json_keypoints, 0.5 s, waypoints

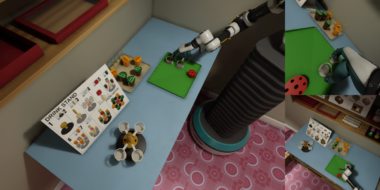R 350 -429 888, 1 0 -100, 76 -65 0, 75, tips 15 1 124, 23 92 125, 6 92 126, -10 41 66, -21 39 59. Base. Camera 1019 164 1745, -27 -46 -84, -87 50 0
{"arm": {"points": [349.7, -429.3, 1008.4, 314.3, -398.3, 888.1, 386.4, -460.5, 888.6], "thumb": [15.0, 1.5, 124.4], "index": [23.5, 91.7, 125.1], "middle": [5.9, 91.7, 125.5], "ring": [-10.2, 40.7, 65.5], "little": [-21.3, 38.8, 59.4]}, "base": [0.0, 0.0, 0.000]}

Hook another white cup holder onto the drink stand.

{"arm": {"points": [345.8, -436.9, 995.7, 310.7, -405.4, 875.5, 381.2, -469.5, 875.9], "thumb": [15.1, 1.4, 124.4], "index": [23.5, 92.1, 125.1], "middle": [6.4, 92.1, 125.5], "ring": [-10.2, 40.6, 65.6], "little": [-20.9, 38.8, 59.5]}}
